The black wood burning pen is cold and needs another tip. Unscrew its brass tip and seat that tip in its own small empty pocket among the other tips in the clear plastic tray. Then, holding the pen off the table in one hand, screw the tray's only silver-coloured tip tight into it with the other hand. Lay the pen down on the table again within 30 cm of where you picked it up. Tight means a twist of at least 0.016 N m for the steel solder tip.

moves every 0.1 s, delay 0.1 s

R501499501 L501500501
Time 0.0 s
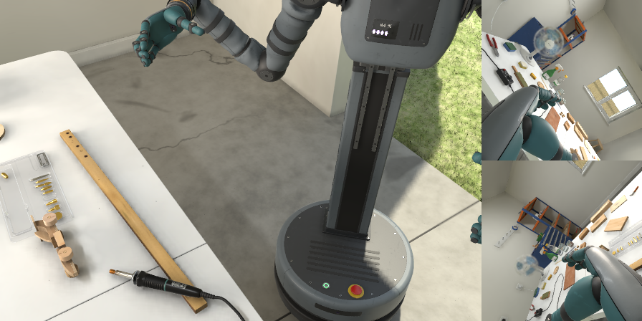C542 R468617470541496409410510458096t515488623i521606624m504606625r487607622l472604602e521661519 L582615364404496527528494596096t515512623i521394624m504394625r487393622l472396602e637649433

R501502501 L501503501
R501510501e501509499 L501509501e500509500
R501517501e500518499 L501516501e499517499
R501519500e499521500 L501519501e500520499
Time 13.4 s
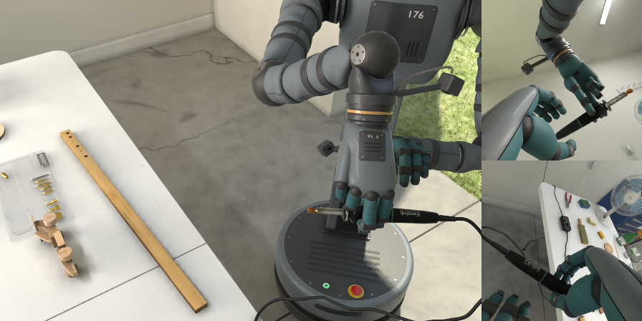C542 R547632369501600508492508401018t515531624i524563625m507564625r490543556l478542551e517619435 L560635384491509401501600509043t515482624i521425625m504424625r488423622l473421609e631666442

hold
hold
L500496492
L499492483
L498492481500501499500
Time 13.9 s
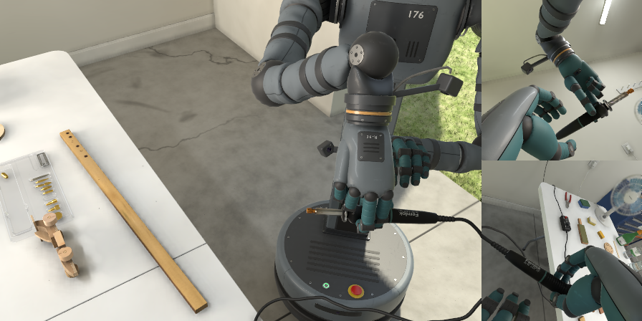C542 R547632369501600508492508401018t515531624i524563625m507564625r490543556l478542551e517619435 L560634382491509401501600509043t515482624i521425625m504424625r488423622l473421609e631666442

L498495483e499491488
R501499502 L500497486
L500499488
L500500489
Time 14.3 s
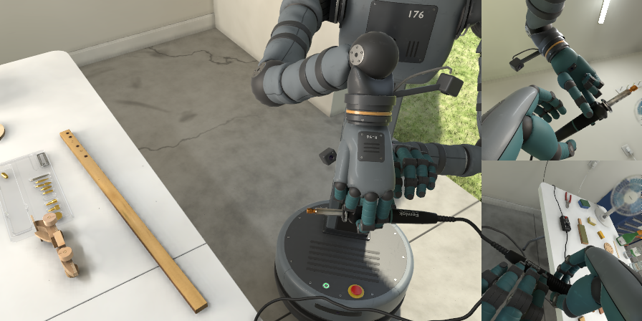C542 R547632369501600508492508401018t515531624i524563625m507564625r490543556l478542551e517619435 L559632374491509401502600509043t515482624i521425625m504424625r488423622l473421609e630662437

L499500491
L499500495
hold
hold
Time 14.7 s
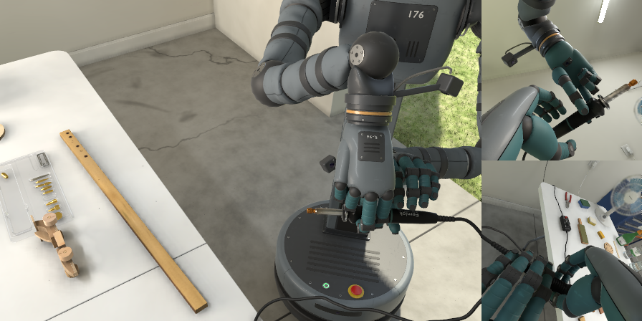C542 R547632369501600508492508401018t515531624i524563625m507564625r490543556l478542551e517619435 L559632370491509401502600509043t515482624i521425625m504424625r488423622l473421609e629661436

Lt500498500i500502500m500503500r500503500l500502500
Lt500495500i500504500m500505500r500505500l500504500
Lr500505500l500504500
Lt500496500i500504500m500503500l500504500
Li500501500m500501500
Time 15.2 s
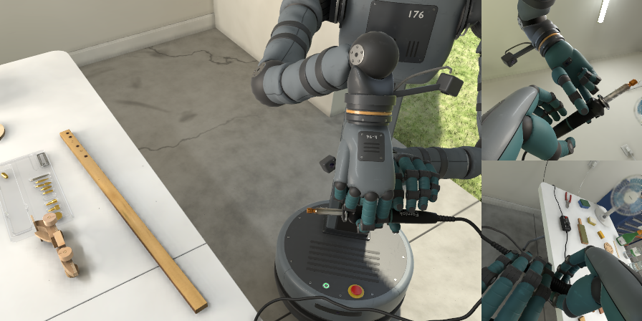C542 R547632369501600508492508401018t515531624i524563625m507564625r490543556l478542551e517619435 L559632370491509401502600509035t515478624i521428625m504429625r488428622l473425609e629661436

Lt501490498i500505499m500503499
Lt500500501i500499500m500501500
Lt500494499i500503500m500502500
Lt499504501i500499501m500499501
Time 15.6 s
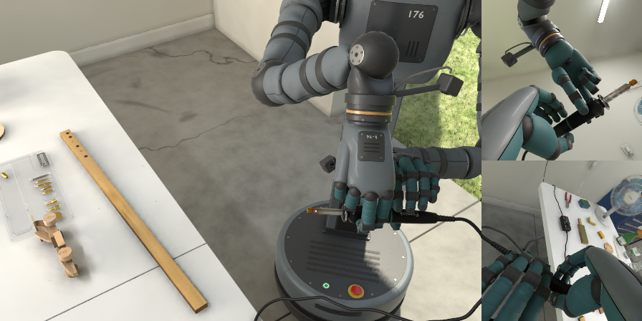C542 R547632369501600508492508401018t515531624i524563625m507564625r490543556l478542551e517619435 L559632370491509401502600509028t515474624i521431625m504431625r488429622l473427609e629661436

Rt503520493
hold
hold
hold
hold
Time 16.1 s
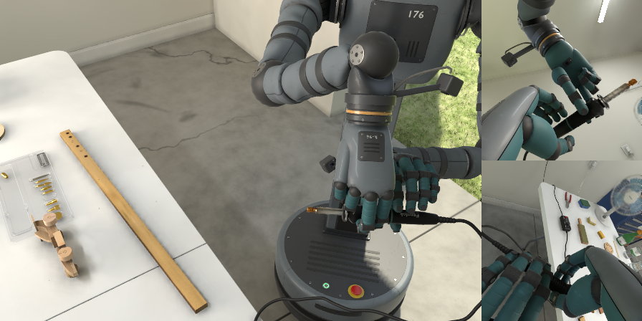C542 R547632369501600508492508401018t516531624i524563625m507564625r490543556l478542551e517619435 L559632370491509401502600509031t515476624i521430625m504430626r488429622l473427609e629661436

L500499501
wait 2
L500500502
hold
Lt500497500i500503500m500503500r500503500l500502500
Rt501520493m499492497 Lt500495500i500505500m500506500r500505500l500505500
Li500505500r500505500
